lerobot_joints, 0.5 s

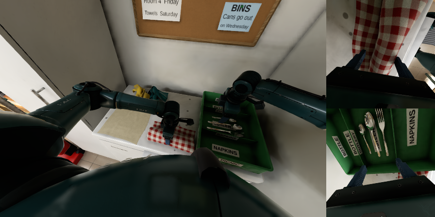R joints 77 35 -85 96 68 -83 -29, 517 -141 157, 21 -1 -98, -98 -2 -21, 83. L joints 64 30 -94 105 -119 79 -10, 387 77 42, 5 -1 -100, -100 -2 -5, 82. Torso joints 506. Base. Camera 103 24 581, 62 20 -75, 31 -95 0
{"right_j1.pos": 76.8, "right_j2.pos": 34.9, "right_j3.pos": -85.2, "right_j4.pos": 95.8, "right_j5.pos": 67.9, "right_j6.pos": -83.0, "right_j7.pos": -29.5, "right_grip.pos": 76, "left_j1.pos": 64.2, "left_j2.pos": 29.5, "left_j3.pos": -93.8, "left_j4.pos": 105.0, "left_j5.pos": -118.8, "left_j6.pos": 79.3, "left_j7.pos": -9.7, "left_grip.pos": 75, "t1.pos": 506.2, "forward.pos": 0.0, "left.pos": 0.0, "turn_left.pos": 0.0}

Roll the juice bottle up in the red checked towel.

{"right_j1.pos": 76.8, "right_j2.pos": 34.9, "right_j3.pos": -85.2, "right_j4.pos": 95.8, "right_j5.pos": 67.9, "right_j6.pos": -83.0, "right_j7.pos": -29.5, "right_grip.pos": 76, "left_j1.pos": 61.0, "left_j2.pos": 30.8, "left_j3.pos": -100.9, "left_j4.pos": 116.1, "left_j5.pos": -148.0, "left_j6.pos": 80.5, "left_j7.pos": 6.8, "left_grip.pos": 72, "t1.pos": 506.2, "forward.pos": -0.1, "left.pos": 0.0, "turn_left.pos": 0.0}
